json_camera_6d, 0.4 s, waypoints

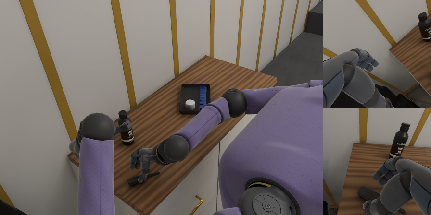R -75 207 996, -38 84 39, -36 -52 77, 45, tips 17 10 105, 26 71 107, 7 71 107. L -180 141 814, 8 78 62, 75 35 -55, 83, tips 17 11 104, 26 -92 107, 7 -92 107. Camera 822, -8 -78 -62
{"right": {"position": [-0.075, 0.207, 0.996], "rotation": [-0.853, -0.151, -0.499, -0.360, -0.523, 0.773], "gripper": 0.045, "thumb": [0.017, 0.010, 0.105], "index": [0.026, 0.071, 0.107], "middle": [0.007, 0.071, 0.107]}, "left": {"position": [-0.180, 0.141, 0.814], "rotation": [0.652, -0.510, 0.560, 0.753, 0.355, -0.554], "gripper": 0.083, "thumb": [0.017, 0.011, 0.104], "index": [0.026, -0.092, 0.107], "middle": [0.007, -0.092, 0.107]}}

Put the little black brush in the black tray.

{"right": {"position": [-0.075, 0.228, 1.013], "rotation": [-0.859, -0.163, -0.485, -0.335, -0.536, 0.775], "gripper": 0.033, "thumb": [0.017, 0.016, 0.105], "index": [0.026, 0.063, 0.107], "middle": [0.007, 0.063, 0.107]}, "left": {"position": [-0.180, 0.141, 0.814], "rotation": [0.652, -0.510, 0.561, 0.753, 0.355, -0.554], "gripper": 0.083, "thumb": [0.017, 0.011, 0.104], "index": [0.026, -0.092, 0.107], "middle": [0.007, -0.092, 0.107]}}
